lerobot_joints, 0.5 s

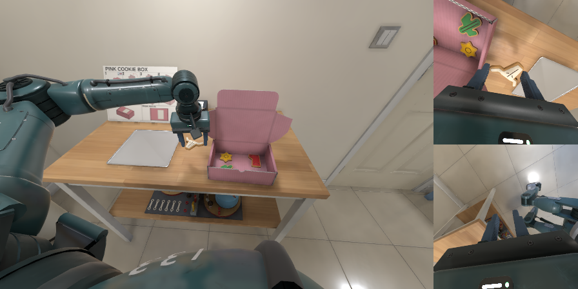R joints 86 90 -66 125 106 -103 -52, 314 -364 173, 1 9 -100, -100 1 -1, 30. L joints 100 52 -94 112 85 -90 83, 459 228 125, 19 9 -98, -39 92 1, 67. Torso joints 309. Base. Head 19 40. Camera 110 27 447, 73 24 -64, 32 -95 0
{"right_j1.pos": 85.9, "right_j2.pos": 89.7, "right_j3.pos": -65.8, "right_j4.pos": 124.9, "right_j5.pos": 105.6, "right_j6.pos": -102.6, "right_j7.pos": -51.7, "right_grip.pos": 27, "left_j1.pos": 100.3, "left_j2.pos": 51.9, "left_j3.pos": -94.3, "left_j4.pos": 112.5, "left_j5.pos": 85.3, "left_j6.pos": -90.0, "left_j7.pos": 83.4, "left_grip.pos": 61, "t1.pos": 309.5, "forward.pos": 0.0, "left.pos": 0.0, "turn_left.pos": 0.0, "pan.pos": 18.6, "tilt.pos": 40.1}

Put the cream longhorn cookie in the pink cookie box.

{"right_j1.pos": 86.0, "right_j2.pos": 89.8, "right_j3.pos": -65.8, "right_j4.pos": 124.9, "right_j5.pos": 105.6, "right_j6.pos": -102.6, "right_j7.pos": -51.8, "right_grip.pos": 27, "left_j1.pos": 99.3, "left_j2.pos": 30.2, "left_j3.pos": -93.5, "left_j4.pos": 102.7, "left_j5.pos": 86.2, "left_j6.pos": -89.0, "left_j7.pos": 88.0, "left_grip.pos": 58, "t1.pos": 308.8, "forward.pos": 0.1, "left.pos": -0.2, "turn_left.pos": 0.0, "pan.pos": 18.5, "tilt.pos": 40.1}
